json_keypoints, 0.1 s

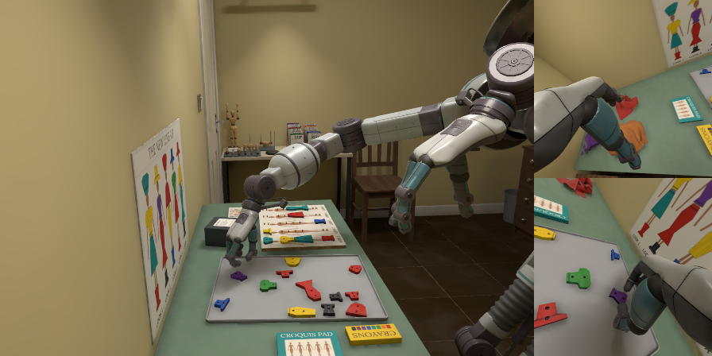R 859 -116 45, 1 2 -100, 63 78 2, 16, tips 24 32 134, 26 83 135, 9 55 93. L 498 416 403, 2 1 -100, -94 -35 -3, 119, tips 22 14 152, 30 -130 154, 6 -130 154. Base. Camera 783 1053 645, -1 -96 -26, -100 1 -2
{"right": {"points": [857.0, -118.2, 165.1, 847.3, -129.8, 44.7, 870.1, -101.7, 45.5], "thumb": [24.3, 32.2, 133.6], "index": [25.6, 83.2, 134.9], "middle": [8.6, 54.5, 93.1]}, "left": {"points": [495.4, 414.9, 522.5, 433.1, 392.1, 400.7, 563.4, 440.5, 404.3], "thumb": [21.6, 13.6, 151.9], "index": [29.9, -129.7, 153.6], "middle": [5.8, -130.2, 154.5]}, "base": [0.0, 0.0, 0.000]}

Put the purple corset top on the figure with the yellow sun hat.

{"right": {"points": [860.9, -96.8, 148.8, 851.8, -107.8, 28.3, 876.0, -80.8, 29.5], "thumb": [24.4, 32.0, 133.7], "index": [25.4, 83.3, 134.9], "middle": [8.6, 54.6, 93.2]}, "left": {"points": [495.5, 414.8, 522.5, 433.3, 391.9, 400.7, 563.5, 440.2, 404.3]}, "base": [-0.1, 0.0, 0.000]}
